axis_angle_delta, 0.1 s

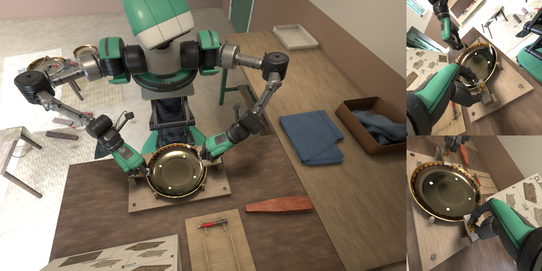R 523 -141 82, -1 1 -100, 72 69 0, 2, tips 1 41 120, 22 51 123, 10 64 127, -10 42 57, -22 41 52. L 525 144 108, 1 0 -100, 4 100 0, 29, tips 15 -25 125, 24 -69 125, 6 -69 125, -10 -41 66, -22 -39 59. Base. Camera 934 11 796, -59 13 -80, 18 98 2

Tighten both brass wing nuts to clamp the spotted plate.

right position: 0.4 -0.6 -0.3; rotation: -0.03 -0.02 -1.00 12.5; gripper: 0.0; thumb: 1.5 1.1 -0.3; index: 0.0 -0.1 -0.1; middle: -0.4 -1.5 -0.7; ring: 0.0 0.1 -0.1; little: 0.1 -0.1 0.0
left position: 0.1 -0.1 0.0; rotation: 0.60 0.80 0.04 0.1; thumb: 0.0 0.0 0.0; index: 0.0 0.0 0.0; middle: 0.0 0.0 -0.1; ring: 0.0 0.0 -0.1; little: 0.0 0.0 0.0
base: 0.0 0.0 0.0
